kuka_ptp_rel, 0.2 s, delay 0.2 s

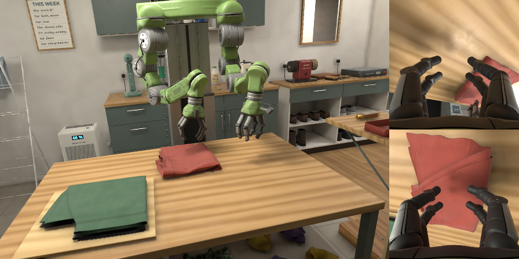R joints -31 -39 62 90 95 165 39, 330 -92 93, 1 -17 -98, -4 98 -17, 50, tips 18 -33 147, 18 33 147, -18 33 147, -18 -32 147. L joints -5 -21 73 59 135 141 -109, 473 127 114, 1 -15 -99, 46 -88 14, 49, tips 18 33 147, 18 -32 146, -18 -32 146, -18 33 146. Torso joints 736. Base. Camera 1427 -286 488, -93 18 -31, 21 98 -7

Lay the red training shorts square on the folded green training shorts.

R: PTP_REL {A1 -3.42, A2 -0.47, A3 1.55, A4 -2.43, A5 -0.13, A6 -0.04, A7 3.41}
R: GRIP(50.3)
L: PTP_REL {A1 -3.78, A2 1.94, A3 -2.74, A4 0.21, A5 2.32, A6 -2.94, A7 1.25}
L: GRIP(49.5)
